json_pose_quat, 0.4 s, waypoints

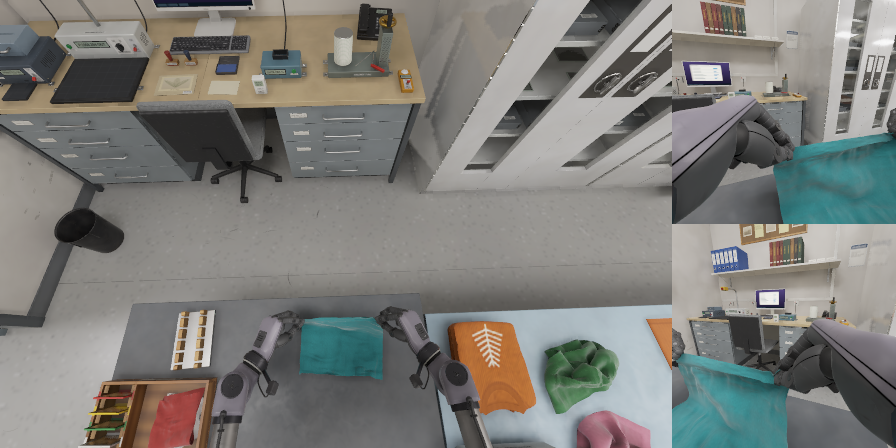R 274 -133 929, 28 67 -68, 92 0 38, 0, tips 14 40 125, 20 48 125, 5 48 125, -12 43 56, -28 40 51. L 274 101 931, 30 -65 -69, -92 -3 -38, 0, tips 14 -42 125, 21 -49 125, 5 -49 126, -12 -43 55, -28 -40 51. Base. Camera 220 -2 1732, 41 -1 -91, -3 -100 0
{"right": {"position": [0.274, -0.133, 0.929], "rotation": [0.122, -0.597, -0.697, -0.378], "gripper": 0.000, "thumb": [0.014, 0.040, 0.125], "index": [0.020, 0.048, 0.125], "middle": [0.005, 0.048, 0.125], "ring": [-0.012, 0.043, 0.056], "little": [-0.028, 0.040, 0.051]}, "left": {"position": [0.274, 0.101, 0.931], "rotation": [0.112, 0.611, -0.688, 0.376], "gripper": 0.000, "thumb": [0.014, -0.042, 0.125], "index": [0.021, -0.049, 0.125], "middle": [0.005, -0.049, 0.126], "ring": [-0.012, -0.043, 0.055], "little": [-0.028, -0.040, 0.051]}, "base": [0.000, 0.000, 0.000]}

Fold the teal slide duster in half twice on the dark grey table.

{"right": {"position": [0.285, -0.133, 0.903], "rotation": [0.125, -0.599, -0.696, -0.376], "thumb": [0.018, 0.064, 0.115], "index": [0.020, 0.038, 0.120], "middle": [0.005, 0.038, 0.119]}, "left": {"position": [0.286, 0.102, 0.906], "rotation": [0.111, 0.612, -0.688, 0.375], "gripper": 0.001, "thumb": [0.017, -0.065, 0.115], "index": [0.020, -0.039, 0.121], "middle": [0.005, -0.037, 0.120], "ring": [-0.012, -0.042, 0.056]}}
